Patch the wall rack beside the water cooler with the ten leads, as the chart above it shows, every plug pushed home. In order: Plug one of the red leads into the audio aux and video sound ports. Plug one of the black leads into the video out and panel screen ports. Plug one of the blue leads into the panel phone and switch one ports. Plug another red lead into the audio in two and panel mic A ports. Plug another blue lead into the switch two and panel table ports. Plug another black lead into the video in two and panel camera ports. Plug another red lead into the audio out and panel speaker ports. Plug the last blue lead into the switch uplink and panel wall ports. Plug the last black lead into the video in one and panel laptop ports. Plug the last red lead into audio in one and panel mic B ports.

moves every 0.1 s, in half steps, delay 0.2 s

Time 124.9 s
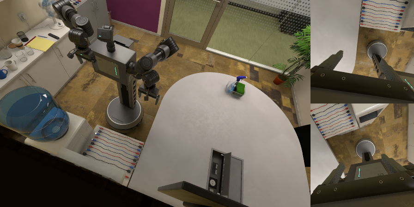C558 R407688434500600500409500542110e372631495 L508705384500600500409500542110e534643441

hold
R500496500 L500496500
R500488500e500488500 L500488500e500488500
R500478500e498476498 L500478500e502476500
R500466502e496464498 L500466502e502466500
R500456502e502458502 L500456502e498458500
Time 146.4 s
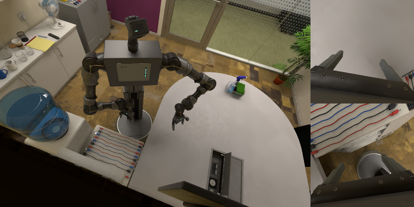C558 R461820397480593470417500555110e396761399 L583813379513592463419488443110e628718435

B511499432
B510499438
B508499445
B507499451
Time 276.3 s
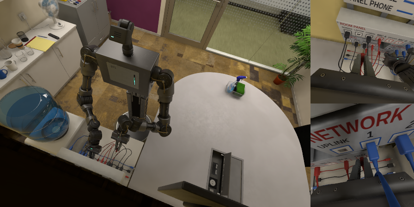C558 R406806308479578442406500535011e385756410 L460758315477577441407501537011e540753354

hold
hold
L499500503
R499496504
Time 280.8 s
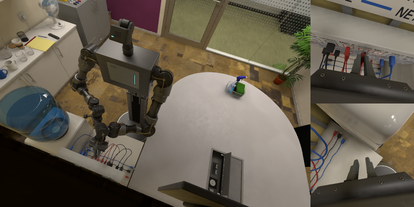C558 R399808374470592474451509587021e364757447 L425769305479579442406500534011e509748352

L492500477
L491500474
L491500474
hold
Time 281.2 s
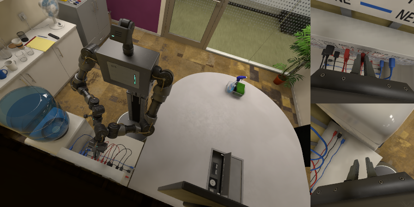C558 R399808375470592474451509587021e364757447 L424769303479580443406500534011e507747352

L493500481
L496500489
L499500496
L500500500
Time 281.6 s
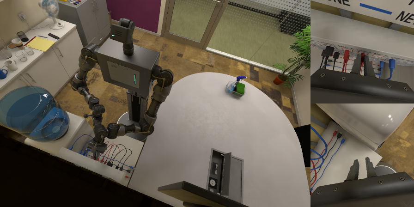C558 R399808375470592474451509587021e364757447 L424769302480580443406501534011e507747352

L501500502
hold
hold
hold
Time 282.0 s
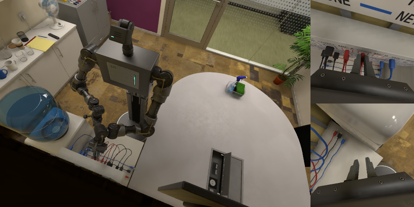C558 R399808374470592474451509587021e364757446 L424769302479579442406500535011e508747351

L501500502502500499510
hold
hold
hold
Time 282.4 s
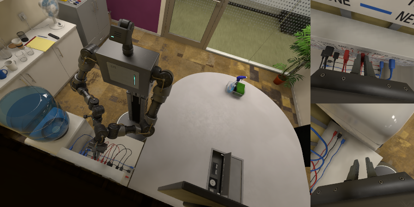C558 R399808374470592474451509587021e364757447 L424769302479579443406500534011e508747351

L501496502
L505484513
L509472526498500501500
L516466545497498503500
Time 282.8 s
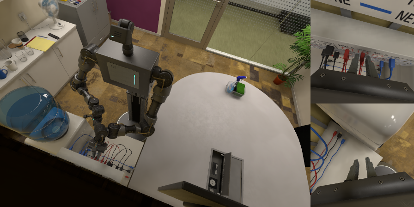C558 R399808374470592474451509587021e364757447 L424769303479579443406500534021e508747352

L524466561494498506500
L532470578493500509500
L542478587495500510500
L557496588501498510500
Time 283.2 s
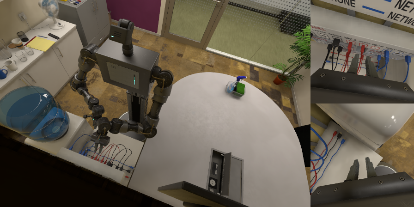C558 R399808374470592474451509587021e364757447 L428762314477576440406498534021e513747349

L567516582508496510500
L576532577512494510500
L578540570514494510500
L582550564516490509500
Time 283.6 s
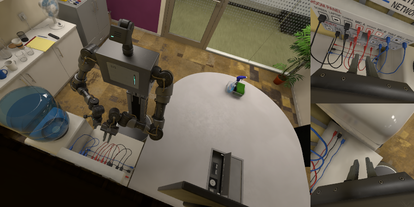C558 R399808374470592474451509587021e364757447 L440762331472575440406490532021e525746345

R500500500500500500479 L581558554515486507479
L582568541515478505500
L580576527513472502500e566492506
L574578510512468498500e550496508
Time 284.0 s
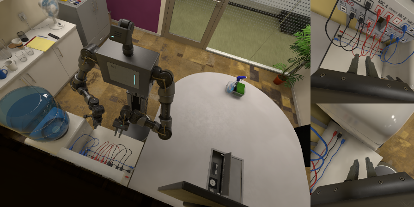C558 R399808374470592474451509587021e364757447 L457772344472579446404481523021e541747347

R501504497 L565580498511464496500e539502514
R507518491500500506500 L561580491511462496500e533508520
R515534482499500515500 L557582488509466495500
R522552471498500524500 L548590481502472489500
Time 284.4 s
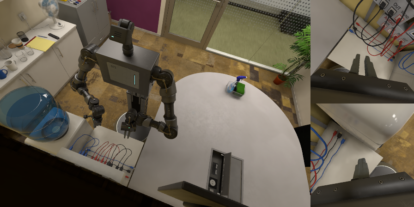C558 R399809374470592474451509587000e364757447 L472789345486584448402481497008e553746348

R524562466497496527500 L539598473496482482500
R524562466494488525500 L527602469490492478500
R522556471493480522500 L521600469486500478500
R517544477492478518500 L514588474483506483500
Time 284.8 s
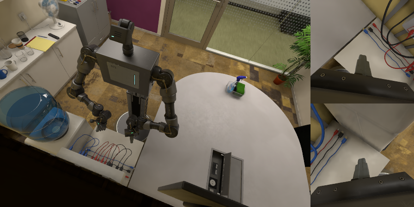C558 R403820368455585471449502586000e364754427 L482809341503584446403490480000e555748351

R513536483492478513500 L513576476483508489500
R509526488493482509500 L510558481487508494500
R508518493496488506500 L508540487492506496500
R505508496497494503500 L504522494495504498500
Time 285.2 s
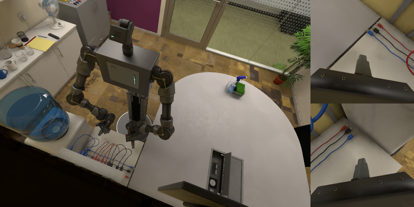C558 R406829363450576459436500577000e370750410 L485827335510576436401499484000e544746346

hold
L501500502
hold
hold
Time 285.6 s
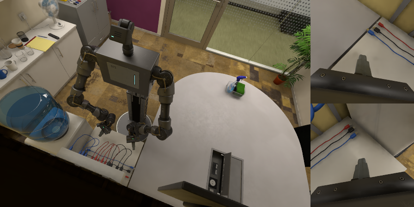C558 R407830362450574455433500574000e372748406 L485831334509574433401500486000e539746345

R493504479 L492504477
R484508455499500503500 L483508453497500499500
R475512430497500503500 L474510428496500499500
R470514415495500504500 L470512415494500500500
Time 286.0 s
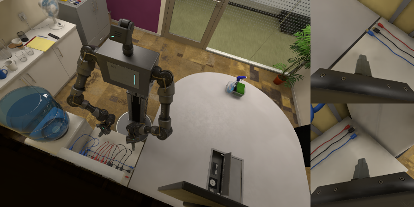C558 R406831359450574455433500574000e372749406 L485831331509574433401500486000e539746345

R466516404495500504500 L466514404494500500500
R465514402497500503500 L463514401
R468510411 L466512410
R472508423 L472510421e456496496
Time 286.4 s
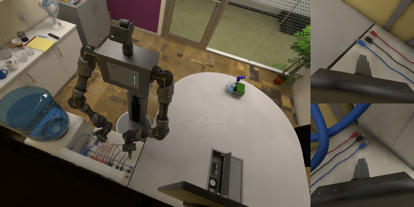C558 R400834341448571453433500574000e376748402 L478834313510571430401500486000e534746345

R481514445 L480514443
R489522468 L486518467
R497524491 L495522491
R505520509 L502520512
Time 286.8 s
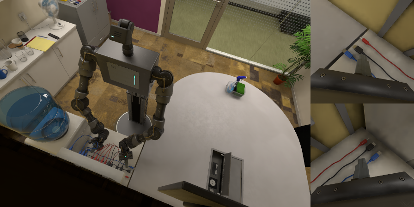C558 R394837327447571453433500574000e383747397 L473837298510571430401500486000e525746346

R514512533e496504508 L513512536
R519504553 L519504555
R525500570 L527502571
R529500581 L531502582
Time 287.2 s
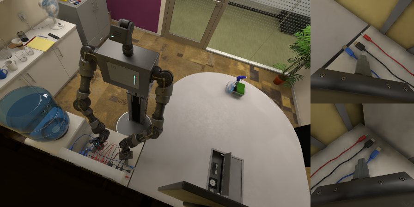C558 R396841330448571453433500574000e386749397 L474841302510571430401500486000e523748348

R531500587 L531500587
R530502589 L532500589
R532502590 L532502589e511502502
R531500587 L532500584
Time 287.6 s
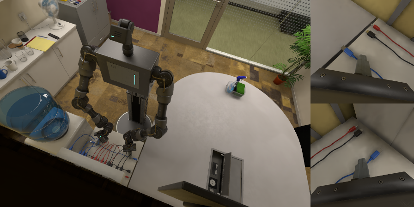C558 R402841347448571453433500574000e381750402 L480841319509571430401500486000e531749349

R528496579 L527496575
R524490566500500500527 L525492563499498498527
R512474538500504500500 L515474535500494500500
R501460510502510499500 L506460511500490500500
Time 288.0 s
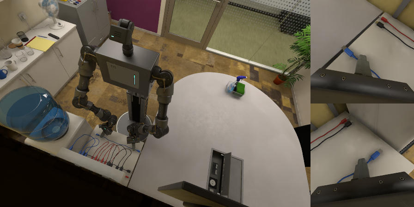C558 R408840364448571452433500574000e379752406 L486840336510571430401500486000e533749349

R493470498502520499500 L503470497502480499500
R492488501502530499500 L507488495504470501500
R491498505503536497500 L512498498504464501500
R491498505502538495500 L513498500503462501500
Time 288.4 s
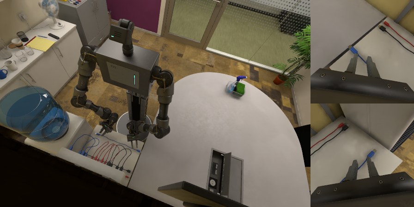C558 R408834367444572459441500580027e377751407 L488834338517572433403500476027e536749349

R489498506501538496500 L511498500503462501500
R491498505501538497500 L510498499503462503500
R491498503501538497500 L509498497503462503500
R491498505501538496500 L510498499503462503500
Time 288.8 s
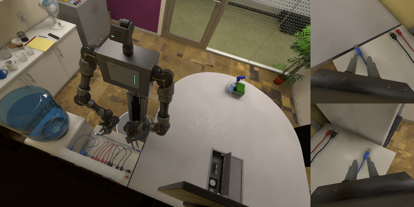C558 R406834369437574476465500594027e380756414 L490834338534574442413500450027e538755357

R491498505501538496500 L511498500503462503500
R491498505501538496500 L511498500503464503500
R491498505501538496500 L510498499503464503500
R491500505499536496500 L509498497503464503500
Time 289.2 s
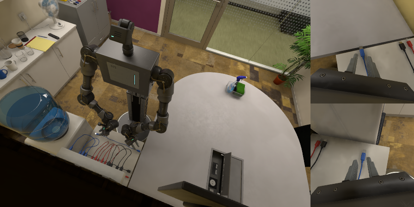C558 R405834370436576495492500600027e385759417 L493834338546576455430500428027e537758363

R493500505499532496500 L508500499501466504500
R492498503499528498500 L506500500501472502500
R494498502499522498500 L507500502501478502500
R497500503499516498500 L504498501501484502500
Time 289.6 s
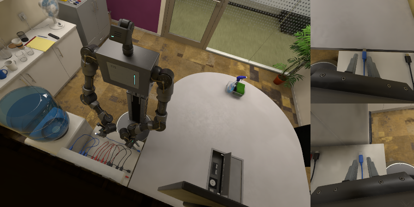C558 R403833371439578511517500598027e390761418 L494833337554578469451500413027e534760368

R499500503500510500500 L502498499500490500500
R498498501500504500500
L500500500500500500500
hold
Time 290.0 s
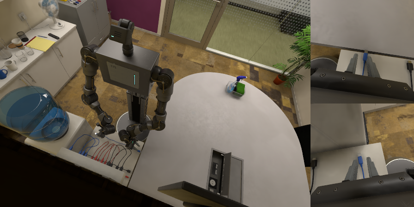C558 R402833371441579517528500596027e392761419 L495833338556579476460500408027e533761369

hold
R492512496500498500500 L504510488500498500500
R485522493 L506520476
R483528495500498500500 L506528476500498500500
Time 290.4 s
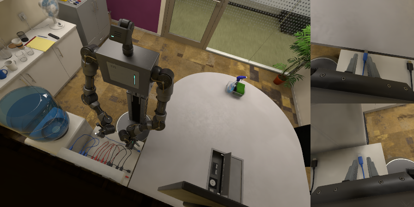C558 R402833371441579517527500596027e392761419 L495833337556579476460500408027e533761369

R489526498 L504528486
R496524499 L501524496
R500520500 L500520500
R502512499 L500512500
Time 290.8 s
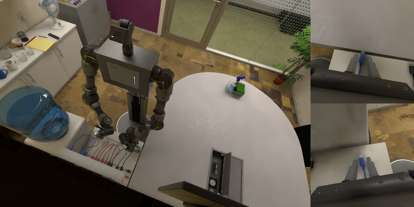C558 R399839370441579516526500596027e393762419 L496839333557579477461500408027e530762370

hold
L500500500
R498500501500500500473 L500500500500500500473
hold
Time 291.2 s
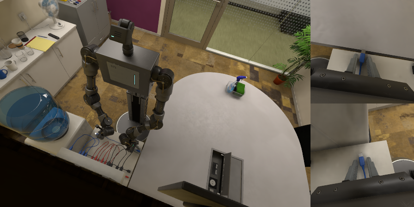C558 R399841370441579516526500596027e396762419 L496841333557579476461500408027e528762371

hold
hold
hold
hold
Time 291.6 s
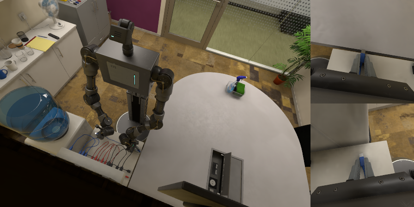C558 R399841370441579516526500596013e395762419 L497841333557579476461500408013e528762371

R503498501500498500500 L500498500
R504486501499494498500 L499484504501506504500
R507470502498486494500 L497468510503514508500
R510454503499480492500 L496456514505520509500
R513448506499476490500 L495450517505524509500
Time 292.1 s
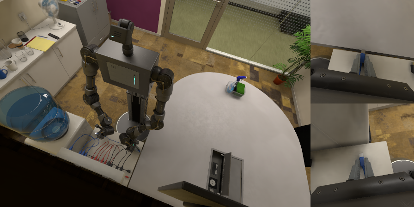C558 R399839370441580514523500597013e394762419 L496839334554580475458500409013e529762371

R515448501496472489500 L492446513503528509500
R516450498496468489500e450492522 L489448510501532508500
R518450496496466489500 L488450508503532508500
R518450496496466489500 L488452508503532509500
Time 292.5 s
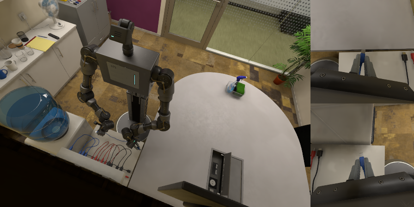C558 R403829371446584501504501600013e383761423 L495828337543584468442499418013e542760368

R518450496496466489500 L486450509501532510500
R518450496495466487500 L486450509501534510500e542486492
R520450495497464486500 L486452507503534509500e538490499
R519452493498464488500 L486452507505532509500e534490501
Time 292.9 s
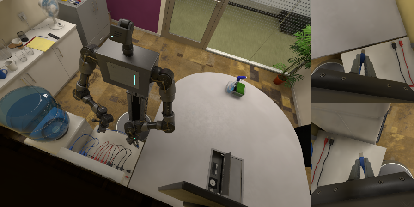C558 R406818370455588486479505598013e374759427 L492818339529587460424495435013e551757363

R520452495498464488500 L486450507503532509500e532490499
R519450493498466488500 L485448505503534508500
R518444491497464492500 L485444505502536506500
R520440491496464495500 L485442505499534504500
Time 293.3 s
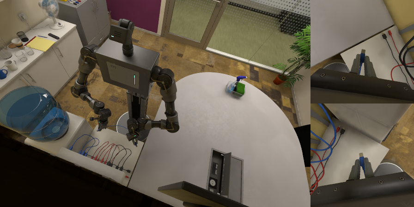C558 R410808369469592474456510589013e369758432 L489807340513590458411491454013e558754363

R521436488492464496500 L484438503497534503500
R522434486490464497500 L482432498494534502500
R521430482487464500500 L482430498494534500500
R523428481485466501500 L482428496489534500500
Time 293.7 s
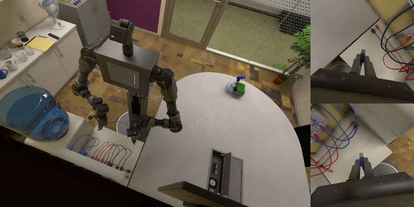C558 R415795366481591464434515574013e369758437 L485794341499590456403488479013e563753363

R521426476484468502500 L478426493487534500500
R522424467484468503500 L476424487487534500500
R518426449486472509500 L470428475487532498500
R513428430486476515500 L464430458482530496500
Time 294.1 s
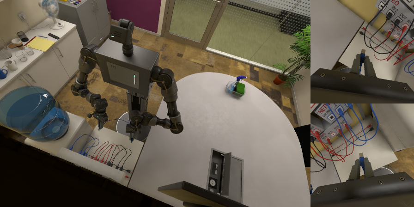C558 R419779362491587451418521554013e368758436 L481779340487586451401487504013e564751360

R504438411490482520500 L459438445481526494500e464486460
R497452401492486524500 L459448438480522492500
R493476403493490522500 L462460441483518493500
R489496410494492519500 L469466448485514495500
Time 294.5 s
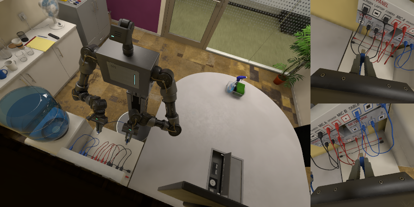C558 R422765347489581443409515538013e373757423 L474765331479580444404493526013e558749354

R487520428498496513500 L476476462490508497500
R485536441499498509500 L483484470494504500500
R486548454 L490492478496502501500
R486552460501500502500 L493496481
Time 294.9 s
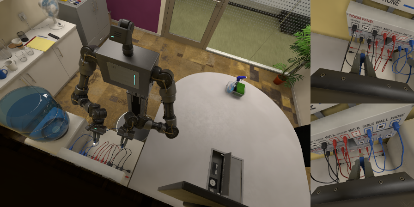C558 R419766329482578440406504533013e376753411 L468759321477576439406499535013e552747350

R487552464 L494498483497500499500
R487552464503502501500 L495498485
R486552467 L495496485498500501500
R486552467 L495496485
